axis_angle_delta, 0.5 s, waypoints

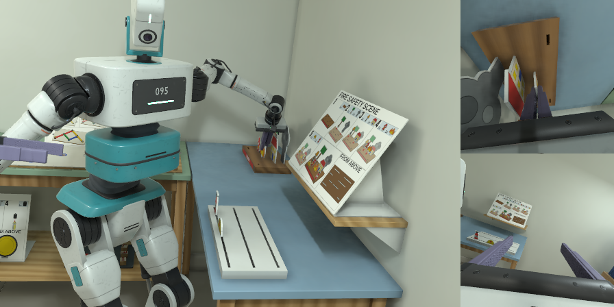R 276 -421 344, 70 71 -7, 71 -68 21, 128. L 13 785 78, -36 34 -87, -69 -73 0, 4. Base. Camera 1070 -884 639, -57 77 -29, 78 62 9

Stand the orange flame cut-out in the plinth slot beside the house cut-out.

right position: 0.0 0.0 0.0; rotation: -0.16 -0.14 -0.98 0.1
left position: 0.0 0.0 -1.0; rotation: -0.62 -0.76 -0.21 0.1; gripper: 1.8
base: 0.0 0.0 0.0
